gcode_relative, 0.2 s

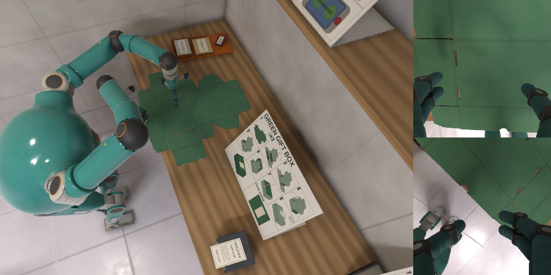R 361 47 967, 27 -9 -96, 72 -64 26, 47, tips 0 -33 146, 12 32 146, -12 32 146. L 552 149 923, 1 4 -100, -6 -100 -4, 112, tips 0 66 146, 12 -64 147, -12 -64 147. Base. Camera 399 -648 1979, 19 44 -88, 94 -35 3

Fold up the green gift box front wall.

T1 G91 G1 X0.0 Y0.0 Z0.0 A0.0 B0.0 C0.0 S48.0
T2 G91 G1 X-0.8 Y-16.8 Z-1.1 A0.2 B-0.1 C0.0 S112.3
